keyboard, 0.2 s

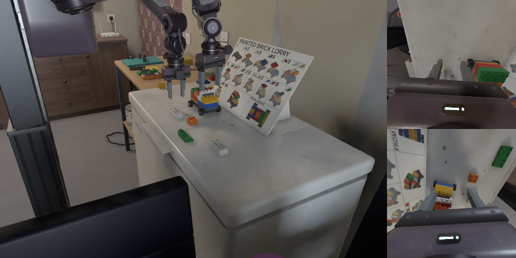R 63 339 1014, 0 100 0, -73 1 -68, 76. L -71 414 1109, -1 100 0, 90 1 43, 44. Base. Camera 475, 0 46 89, 100 0 0

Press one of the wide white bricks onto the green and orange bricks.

R> d4 f3 s56 q16 L> f6 s47
